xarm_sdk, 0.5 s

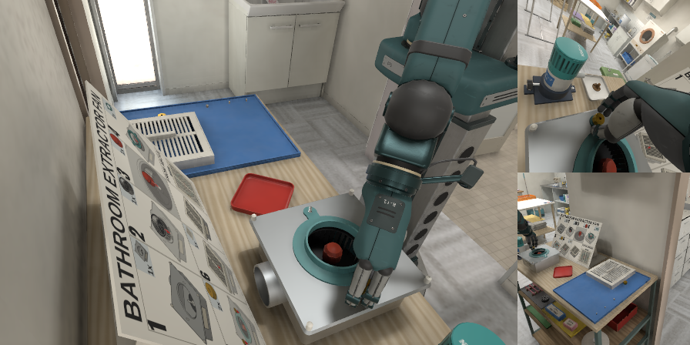R 574 399 100, 0 4 -100, 83 55 2, 29, tips 14 25 124, 21 68 126, 4 70 125. Base. Camera 837 543 496, -38 -67 -64, -89 46 5
arm.set_servo_cartesian([573.9, 398.7, 99.9, 178.8, -2.1, 123.6])
arm.set_gripper_position(254)
arm.move_thumb(13.8, 25.3, 124.3)
arm.move_index(21.2, 68.2, 125.6)
arm.move_middle(4.4, 69.6, 124.9)
base.move(0.0, 0.0, 0.0)

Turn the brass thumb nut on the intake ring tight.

arm.set_servo_cartesian([572.6, 400.6, 100.8, 179.4, 13.7, 145.0])
arm.set_gripper_position(239)
arm.move_thumb(14.3, 25.5, 124.5)
arm.move_index(21.3, 67.6, 125.2)
arm.move_middle(4.4, 67.9, 124.9)
